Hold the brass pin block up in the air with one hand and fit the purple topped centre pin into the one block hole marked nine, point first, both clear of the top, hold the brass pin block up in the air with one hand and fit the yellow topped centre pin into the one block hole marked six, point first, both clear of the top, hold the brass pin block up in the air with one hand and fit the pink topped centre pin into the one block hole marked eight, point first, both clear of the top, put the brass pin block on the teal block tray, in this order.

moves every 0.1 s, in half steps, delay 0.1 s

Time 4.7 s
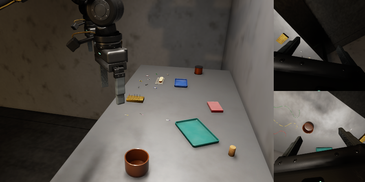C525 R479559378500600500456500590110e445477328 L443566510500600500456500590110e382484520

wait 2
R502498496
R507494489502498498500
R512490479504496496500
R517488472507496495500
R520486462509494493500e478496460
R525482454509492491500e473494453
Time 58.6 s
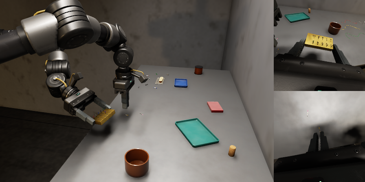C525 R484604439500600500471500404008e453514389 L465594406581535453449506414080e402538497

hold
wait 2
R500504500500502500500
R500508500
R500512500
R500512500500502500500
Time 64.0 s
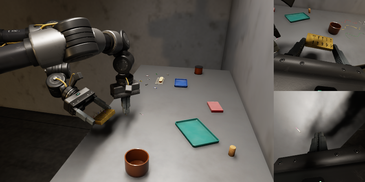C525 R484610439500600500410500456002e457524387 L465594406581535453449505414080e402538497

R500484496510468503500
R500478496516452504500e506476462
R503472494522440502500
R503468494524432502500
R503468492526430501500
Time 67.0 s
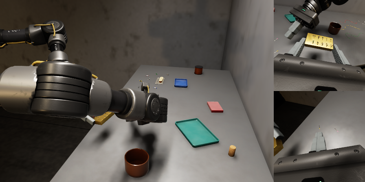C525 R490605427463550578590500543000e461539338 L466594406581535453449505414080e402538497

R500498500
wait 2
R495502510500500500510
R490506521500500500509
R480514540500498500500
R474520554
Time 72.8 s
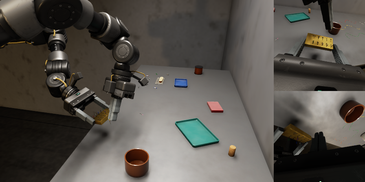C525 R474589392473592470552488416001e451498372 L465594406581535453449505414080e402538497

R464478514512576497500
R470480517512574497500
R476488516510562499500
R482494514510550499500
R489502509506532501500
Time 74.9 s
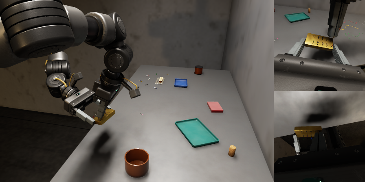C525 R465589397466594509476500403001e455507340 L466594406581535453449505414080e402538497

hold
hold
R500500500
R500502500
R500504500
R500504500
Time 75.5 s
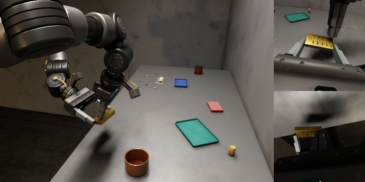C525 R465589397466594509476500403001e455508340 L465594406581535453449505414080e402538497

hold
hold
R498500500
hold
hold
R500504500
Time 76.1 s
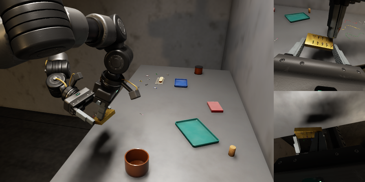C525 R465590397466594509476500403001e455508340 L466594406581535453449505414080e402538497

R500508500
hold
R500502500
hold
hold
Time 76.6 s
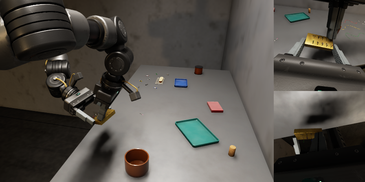C525 R465591397466593509476500403001e455509340 L466594406581535453449505414080e402538497

R500500500500500498508
hold
hold
R498498500
R500494500
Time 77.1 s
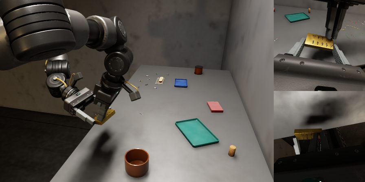C525 R465591397466594509476501403008e455509339 L466594406581535453449505414080e402538497

R502490500
R508482499
R512472497
R512472497
hold
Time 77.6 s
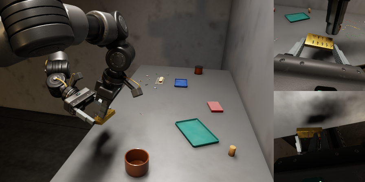C525 R468586397466594509476501403008e455506340 L466594406581535453449505414080e402538497

hold
hold
R505500509498502500500
R514502520496506496500
R530504541493512491500
R544508561491518487500e507496573
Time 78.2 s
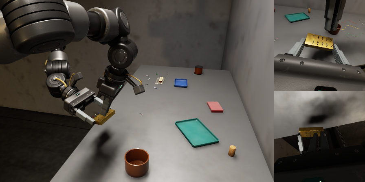C525 R470586399468594508473500404008e455506345 L466594406581535453449506414080e402538497

R558514580487524485500e508502601
R565522591488528481500e505508611
R569530595488530479500
R569538595490530479500
R569546591490528479500
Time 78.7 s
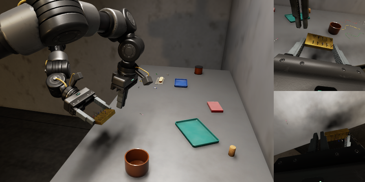C525 R484591419483598504453496412008e456509372 L466594406581535453449505414080e402538497

R567552589492528479500
R558552578494526481500
R549546567496522483500
R535534548497514488500
R525522531497510492500
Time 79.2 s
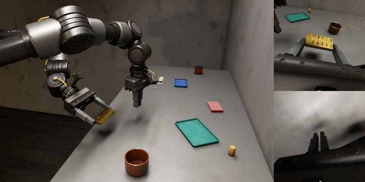C525 R498603438497600501436499423008e451523399 L466595406581535453449505414080e402538497

R513508513
hold
R500500500500500498500
hold
hold
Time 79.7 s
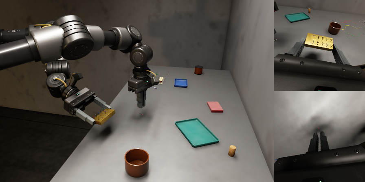C525 R501605440499600500434499425008e450525403 L465594406581535453449505414080e402538497

R500498500
hold
hold
R498502500
R498506500
R500510500500502500500
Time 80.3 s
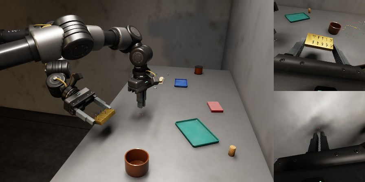C525 R501605440500600500434500425008e450526403 L465594406581535453449505414080e402538497

R500512500
R500512500
R498512500500502500500
R500512500
R500512500
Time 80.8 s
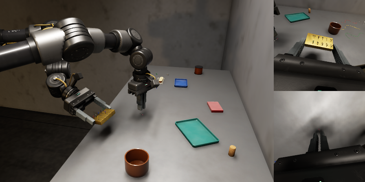C525 R501608440499600500432499426008e450528403 L466594406581535453449505414080e402538497

R500512500500502498500
R500512500
R498512500500502500500
R498512500
R498512500
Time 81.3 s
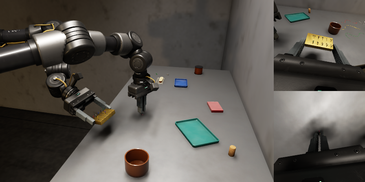C525 R501611440500600500431500427008e451530402 L465594406581535453449506414080e402538497

R500512500
R500510500
R500508500
hold
R498504500
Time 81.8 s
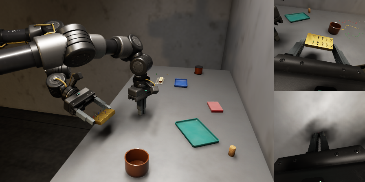C525 R501614440500600500431500427008e451531403 L466594406581535453449505414080e402538497

hold
R498504500
R500500500
hold
hold
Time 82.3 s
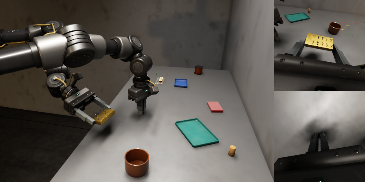C525 R501614440500600500431500427008e451532403 L465594406581535453449505414080e402538497

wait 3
R498500500500500500503
R498500500500500500503
R498500500500500500503
R498500500500500500503
R500500500500500500495
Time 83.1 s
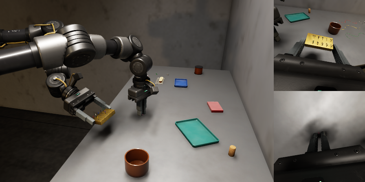C525 R501614440500600500431500427012e451531402 L465594406581535453449506414080e402538497

hold
hold
hold
R498500500500506500500
R498500500500520500500
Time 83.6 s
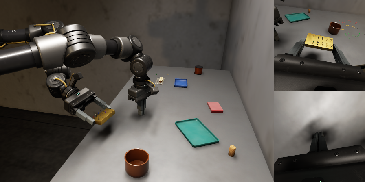C525 R501614440500600500431500428002e451532403 L465594406581535453449505414080e402538497

R498500500500540500500
R500500500500568500500
R500500500500580500500e499514508
R500500500500570500500
R498494500500546500500
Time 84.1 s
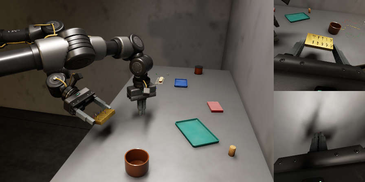C525 R501614440500600500404500473002e450534404 L465594406581535453449505414080e402538497

R498482500500522500500e503482494
R498474500500508500500e503468488
Re503478492
R498492500
R500498500
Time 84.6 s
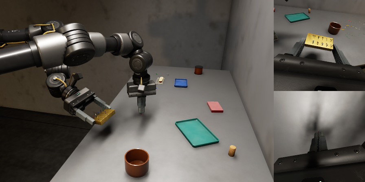C525 R501611440500600500402500479002e451531403 L465594406581535453449506414080e402538497

hold
R500498500500498500495
R498496500502494500500
R500492500504486500500
R500486496510472499500
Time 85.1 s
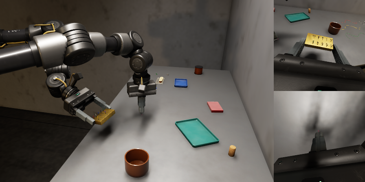C525 R501610440500600501403500475000e451530402 L465594406581535453449505414080e402538497

R500478496516456500500
R501472492520442498500
R501470492522434498500
R501468492525430494500
R501470494527430493500
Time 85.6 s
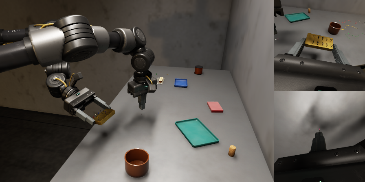C525 R501604439497599516425509435000e457522385 L465594406581535453449505414080e402538497

R501472494527430491500
R501474492527432489500
R501476492528432485500
R499478492528434481500
R499480492528434479500
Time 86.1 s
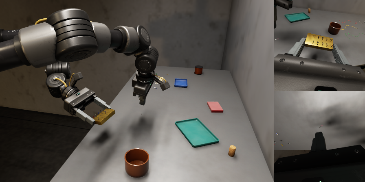C525 R502598437493593535474532409000e459518369 L466594406581535453449505414080e402538497

R501484492528434477500
R501490490531436473500
R503492490531438471500
R501496488531438469500
R501498490531440467500
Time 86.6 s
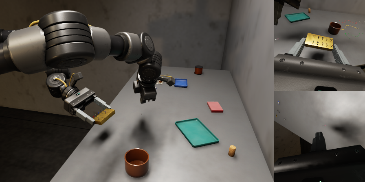C525 R502596434489583554537554424000e460519356 L466594406581535453449506414080e402538498

R501504490532442465500
R501506490532444463500e503534450
R501510488532446459500e503538452
R503512488534448457500
R501516488535450455500
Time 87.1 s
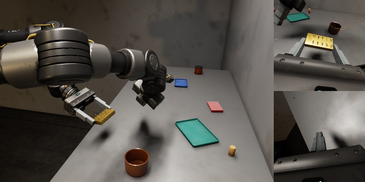C525 R503598432486572568577551461000e461526345 L466594406581535453449505414080e402538498

R501518488533452455500
R501518486533454451500
R501520486535456451500e499552468
R501520486535460451500
R501520486531464455500
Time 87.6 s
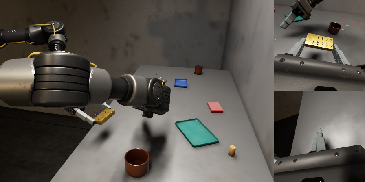C525 R503603429483555581598516509000e461537338 L466594406581535453449505414080e402538497

R501514490524474464500
R501508494517482476500
R500504498509492487500
hold
R498500500
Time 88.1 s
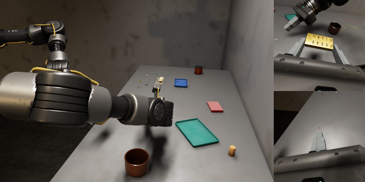C525 R504605427482550585598500521000e461542336 L466594406581535453449505414080e402538497

hold
hold
R497502510500498500510
R494506519500496500509
R490514539500494500500
R489520551500494500500
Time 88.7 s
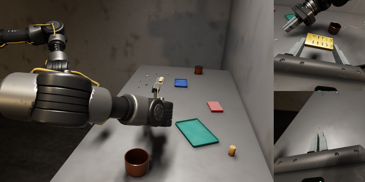C525 R503606431480550585597500523008e461543339 L466594406581535453449506414080e402538497

R489526553500494500500
R492524543500494500500
R493518527
R495510514
R500504504
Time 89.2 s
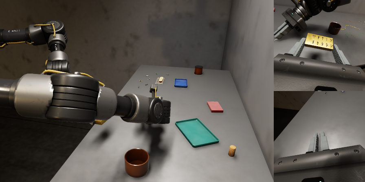C525 R501611440477550584596500527008e462547347 L466595406581535453449505414080e402538497

hold
hold
R498500500
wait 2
R498500500
R500502500
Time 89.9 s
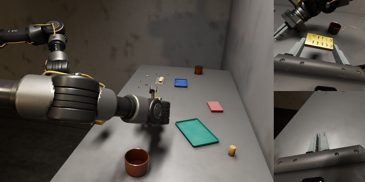C525 R501611440477550584596500527008e462548348 L465594406581535453449506414080e402538497

R500504500
hold
R498504502
R498500500
hold
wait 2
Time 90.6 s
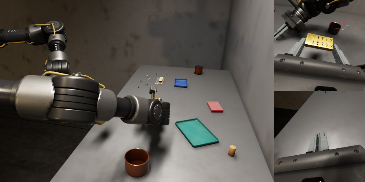C525 R501612440477550584596500526008e462548348 L465594406581535453449506414080e402538497

hold
hold
hold
R498500502
hold
hold
R498500502498500500497
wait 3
R500500500
hold
hold
R500494500
R500486500
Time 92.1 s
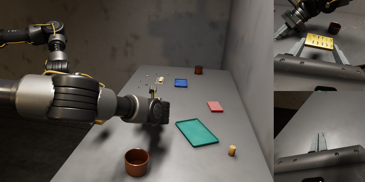C525 R501612440477550583596500526001e462547348 L465594406581535453449506414080e402538497

R500474496492502497500
R497470488482502494500
R497476474465506490500e498420496
R494488459449508487500e496414504
R494496443435510483500e493410513
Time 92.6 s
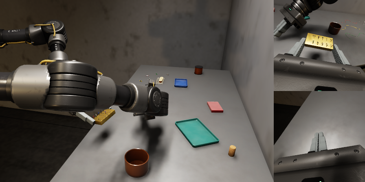C525 R501607436483567573597500523001e462534346 L466594406581535453449506414080e402538497

R493496433427512483500e491416527
R489492427425516488500e492428543
R485486426426522495500e492442559
R479482426429530503500e491452569
R475476427433540509500
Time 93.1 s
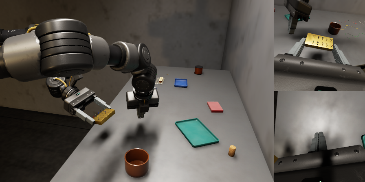C525 R498606420496595530599501510001e460518356 L465594406581535453449506414080e402538497

R471472433437548512500
R468468438441552510500
R466466440443556508500e477468588
R463464444445558505500e473468592
R465462450450558501500e467466589
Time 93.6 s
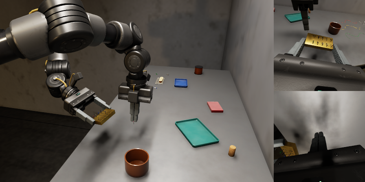C525 R491598403490598481593502463001e456509375 L466595406581535453449505414080e402538497

R462460458454560497500e468472579
R459462470466566497500e477478550
R453466485478570496500e486482517
R450470499494572497500e494474477
R447472511504574498500e498464443
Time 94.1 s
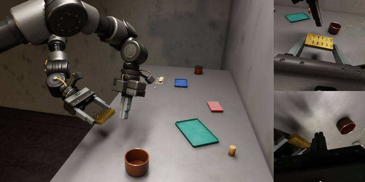C525 R482590397478591466565487425001e451503383 L465595406581535453449505414080e402538497

R448474519510576499500e504468416
R451476523512574499500e510482402
R462484522512562499500e509492406
R472492519510548499500e506498422
R482498514506530499500
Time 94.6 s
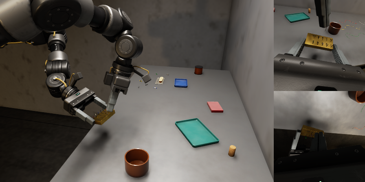C525 R471585401466593489513494401001e453498363 L465595406581535453449506414080e402538497

R489502509504516500500
R493504505
hold
hold
hold
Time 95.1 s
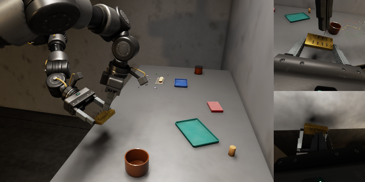C525 R470585402465594495503496400001e453499360 L466594406581535453449505414080e402538497

R498498500502508500500
R498498500504520498500
R496500498506536499500
R496500498508550499500
R494500497510558499500
